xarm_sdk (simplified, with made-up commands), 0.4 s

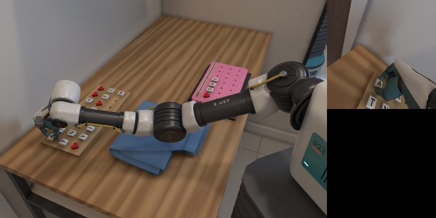R 644 -545 32, 1 0 -100, 73 -69 1, 10, tips 15 28 125, 15 62 125, 6 43 71, -10 40 63, -21 39 57. Base. Camera 516 200 710, -27 -71 -65, -93 36 0
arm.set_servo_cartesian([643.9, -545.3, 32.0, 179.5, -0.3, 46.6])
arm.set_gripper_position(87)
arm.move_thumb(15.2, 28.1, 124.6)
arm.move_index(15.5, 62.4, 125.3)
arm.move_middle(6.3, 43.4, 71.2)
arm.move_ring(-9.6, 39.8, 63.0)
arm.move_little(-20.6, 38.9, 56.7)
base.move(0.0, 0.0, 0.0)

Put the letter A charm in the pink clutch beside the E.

arm.set_servo_cartesian([628.9, -552.3, 82.1, 179.3, -0.1, 50.4])
arm.set_gripper_position(0)
arm.move_thumb(16.0, 38.0, 122.4)
arm.move_index(17.2, 53.9, 123.2)
arm.move_middle(6.3, 43.6, 66.2)
arm.move_ring(-9.5, 39.9, 58.0)
arm.move_little(-20.6, 39.8, 52.8)
base.move(-0.2, 0.1, 0.0)
